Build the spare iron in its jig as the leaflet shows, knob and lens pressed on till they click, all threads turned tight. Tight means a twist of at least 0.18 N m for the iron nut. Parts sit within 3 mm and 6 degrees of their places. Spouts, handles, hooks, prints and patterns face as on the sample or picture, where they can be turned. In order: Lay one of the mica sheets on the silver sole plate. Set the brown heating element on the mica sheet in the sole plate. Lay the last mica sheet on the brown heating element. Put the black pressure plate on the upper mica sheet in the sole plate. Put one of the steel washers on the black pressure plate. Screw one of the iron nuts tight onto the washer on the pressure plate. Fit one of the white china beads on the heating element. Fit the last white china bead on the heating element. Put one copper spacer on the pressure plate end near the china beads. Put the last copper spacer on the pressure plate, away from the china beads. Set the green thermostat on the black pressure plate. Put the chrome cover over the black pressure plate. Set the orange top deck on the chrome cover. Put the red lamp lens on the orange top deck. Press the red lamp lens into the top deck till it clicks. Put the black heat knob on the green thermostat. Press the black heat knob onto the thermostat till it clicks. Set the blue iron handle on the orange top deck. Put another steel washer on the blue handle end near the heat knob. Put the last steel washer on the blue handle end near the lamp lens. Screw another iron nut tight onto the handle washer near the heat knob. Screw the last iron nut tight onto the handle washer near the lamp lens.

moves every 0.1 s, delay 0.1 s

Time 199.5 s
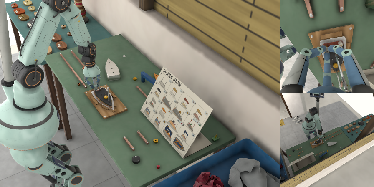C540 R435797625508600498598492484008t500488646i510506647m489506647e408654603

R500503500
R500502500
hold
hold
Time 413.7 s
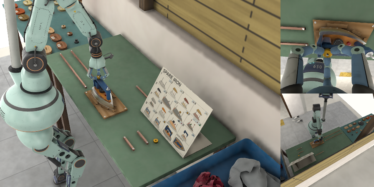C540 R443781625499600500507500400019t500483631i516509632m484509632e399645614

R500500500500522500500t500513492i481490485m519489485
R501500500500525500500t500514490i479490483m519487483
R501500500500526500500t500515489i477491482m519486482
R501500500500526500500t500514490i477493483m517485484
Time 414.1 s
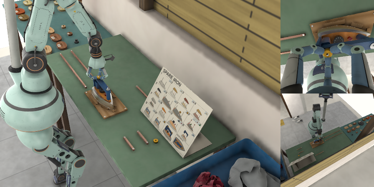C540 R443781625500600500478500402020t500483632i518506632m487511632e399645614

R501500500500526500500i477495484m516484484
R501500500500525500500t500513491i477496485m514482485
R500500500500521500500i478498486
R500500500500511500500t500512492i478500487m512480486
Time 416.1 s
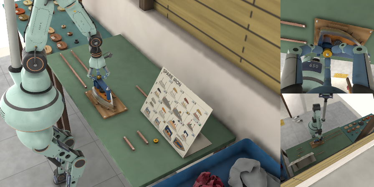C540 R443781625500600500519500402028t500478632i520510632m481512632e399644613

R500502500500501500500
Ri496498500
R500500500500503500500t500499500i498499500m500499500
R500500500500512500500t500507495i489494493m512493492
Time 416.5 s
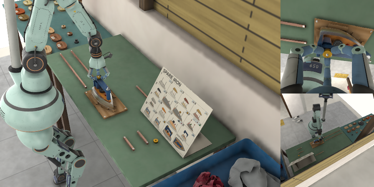C540 R443781625500600500518500402022t500482633i517509632m483510633e399644613

R500501500500521500500t500515489i480489483m521487482
R500500500500524500500t500514490i482490484m520488483
R500500500500525500500t500513491i481491485m518487484
R500500501500526500500t500514491i479492484m518486483
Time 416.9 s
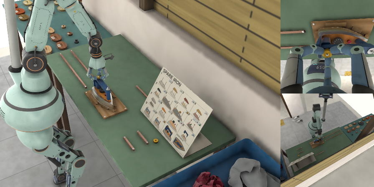C540 R443781625500600500492500400020t500483631i517507632m486511632e399645613

R500500501500526500500t500515490i477492483m518484482
R500500500500526500500i476494482m518483482
R500500500500524501500i476496483m516482483
R500500500500515501500t500514490i477498484m514480484
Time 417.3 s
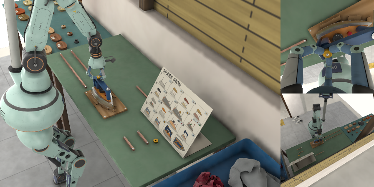C540 R443781625500600500455500411020t500483631i518503631m488514632e399645614

Rt500513491i478499486m513479485
Rt500512492i478500487m511479486
Ri479500487
Rt500509494i485496490m510485489
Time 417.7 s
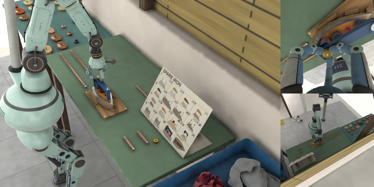C540 R443781625499600500444499417020t500483632i517505631m488515632e399645614

R499499501t500503498i495499497m503495497
R499499501500499499500t500499500i501499500m499501500
Rt500497500i503500500m497502500
R500499501500495500500t500496500i503501500
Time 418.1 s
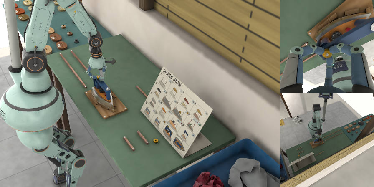C540 R443781625500600500444500417021t500482632i517505632m488515632e399645614

R500499500500475500500
R500500500500454500500
R500500500500444500500m499500500
R500500500500446500500i500502500m497498500
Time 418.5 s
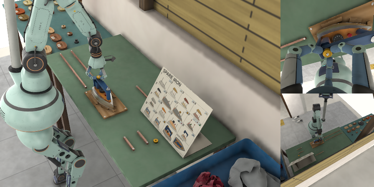C540 R443781625500600500478500403027t500478632i520506632m486516632e399644613

R500500500500466500500i500503501m496497501
Rt500500501i500504501m496496501
Ri500503501
R500500500500500500500
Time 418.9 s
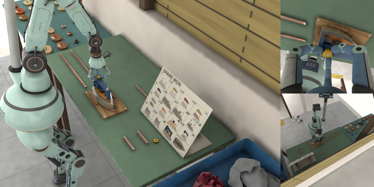C540 R443781625500600500529500404028t500478632i520509632m482513632e399644613

Rt500505500i495499500m504496500
hold
R500501500500501500500t500505500i495498500
Rt500503498i495497497m505497497
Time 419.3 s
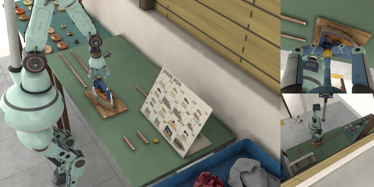C540 R443781625500600500529500404022t500482633i517510633m483510633e399644613

Rt500511492i484491487m516490487
R500501500500501500500t500518485i475486476m525485476
R500500500500503500500t500518486
R500500500500511500500t500517488i477486479m524486479
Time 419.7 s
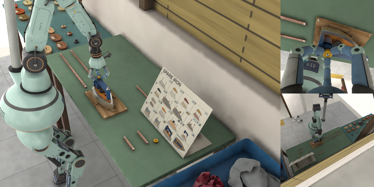C540 R443781625500600500527500404019t500483631i516509632m485509632e399645614

R500500500500520500500t500516488i477487480m523486480
R500500500500525500500t500515489i477488481m521486481
R501500500500526500500i477490482m519485482
R500500500500526500500t500514490i477492483m518484483
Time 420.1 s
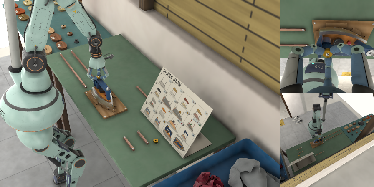C540 R443781625500600500498500400020t500483632i518506632m487512632e399645614

R500500500500525500500i477494484m517483484
R500500500500526500500t500513490i477496484m515482484
R500500500500524500500t500513491i476498485m514482485
R500500500500515500500m513481485
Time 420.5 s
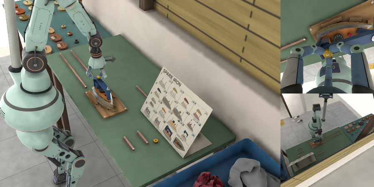C540 R443781625500600500457500410020t500483632i519502631m488514632e399645614

Rt500512492i476501486
Ri476503486m512479486
R499500500
Rt500509494i482501490m511485489
Rt500503498i494500497m504494497
Rt500499500i501500500m499500500
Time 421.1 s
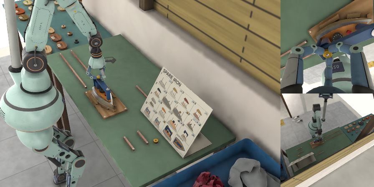C540 R443781625500600500453500412020t500483632i518501631m487514632e399645614

Rt500497500i503502500m497502500
Rt500495500i505503500m495503500
Rt500494500i505507500m493500500
Ri502508501m495498501
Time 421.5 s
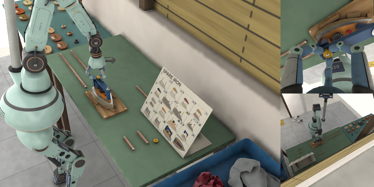C540 R443781625500600500453500412026t500480632i521502631m485516632e399645614

Rt500498501i499507501m496497501
Rm498497501
Ri499502500m499498500
Ri499501500
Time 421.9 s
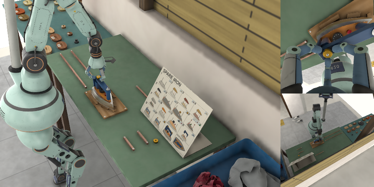C540 R443781625500600500453500412032t500476633i522511632m480513633e399645614

hold
hold
R500499500500479500500t500502499i498500499m502499499
R500498500500457500500t500504498i495497498m505496497
R500499500500449500500t500502499i498499499m502498499
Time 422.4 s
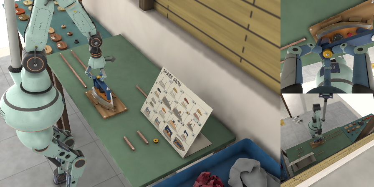C540 R443781625500600500473500404031t500477632i520512632m480512632e399644614

R500500500500452500500t500504498i495497497m505497497
R500500500500470500500t500499502i501501502m498501502
Rt500498501m498502502
Ri503502503m497502503
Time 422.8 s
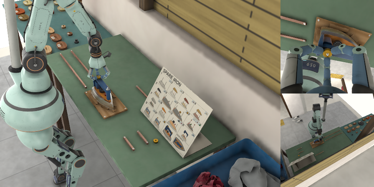C540 R443781625500600500529500404025t500480632i517510631m482510631e398644613

R500500500500500501500i502501501m499501501
hold
hold
R500501500t500505501i495497500m505497500
hold
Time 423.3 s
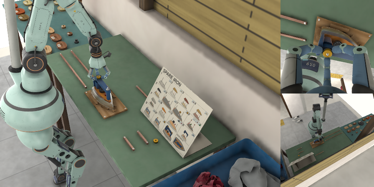C540 R443781625499600500529500404029t500477632i520511633m480511633e399644613

R500501500500501500500t500505500
Rt500501499i497498498m503498498
R500501500500501500500t500507494i489494491m511494491
R500500500500503500500t500513490i482490484m518489484
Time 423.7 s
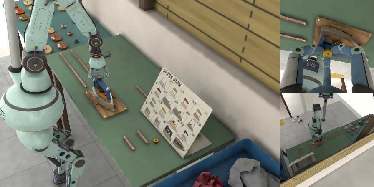C540 R443781625499600500528500404022t500481633i516509633m484509633e399645614

R500500500500511500500t500514490i480489483m520489483
R500499500500520499500
R500499500500525499500m519488484
R500499500500526500500
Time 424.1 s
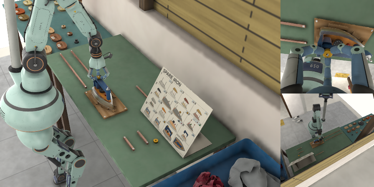C540 R443781625500600500512500401020t500483631i517507632m486510632e399645614

R500499500500525500500i479493484m517486485
R500499500500525500500t500512492i478495485m515485486
R500499500500525500500
R500499500500524500500i477498486m513483487
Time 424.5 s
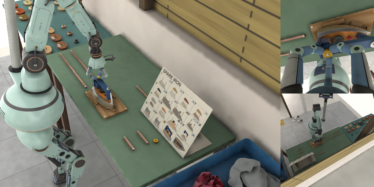C540 R443781625500600500474500403020t500483631i519504632m488513631e399645614

R500499500500516500500t500511492i477500486m512482487
Rt500511493i477502487m511481487
Rt500510493i478504487m510480487
Rt500509494i479505488m509480488
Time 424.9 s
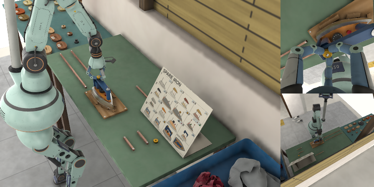C540 R443781625500600500453500412020t500483631i518502632m487514632e399645614

Rt500507496i484502491m509486491
R498499499t500502499i495500498m503495498
R498498499500499500500t500499500i501500500m500501500
Rt500497500i503502500m498502500
R499499499500497500500t500496500i503502500m497503500
R500500499500486500500
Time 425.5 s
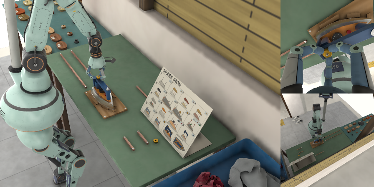C540 R442781625500600500454500411024t500480632i520502632m486515632e398644613

R500500500500475500500m499501500
R501500500500470500500i502502500m499500500
R501500500500471500500i500504500m498497500
R500500500501482500500i499506500m497496500
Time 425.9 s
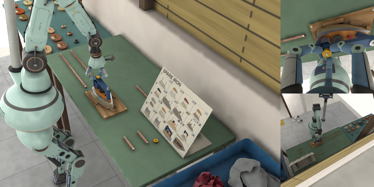C540 R443781624500600500484500401028t500478632i521504632m484516632e399644613

hold
R500500500500499500500i499504500m498498500
Rm499499500
Rt500500501
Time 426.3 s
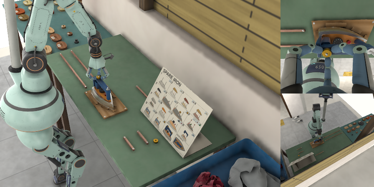C540 R443781624500600500500500400028t500478632i520509632m481512632e399644613

Rt500505501i496499501m504497501
Rm504497500
R500501500500501500500i496498500m504497500
Rt500499500i495498500m500499500
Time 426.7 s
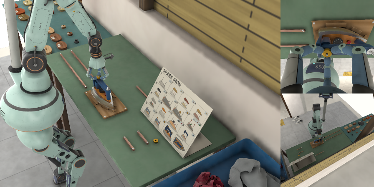C540 R443781624500600500500500400023t500481633i517510633m483510633e399644613

Rt500500499i499500499m501499499
Rt500509494i488493491m513492491
R500501500500501500500t500517488i480489482m522487481
Rt500517488i479488482m522487481
R500500500500502500500t500516489
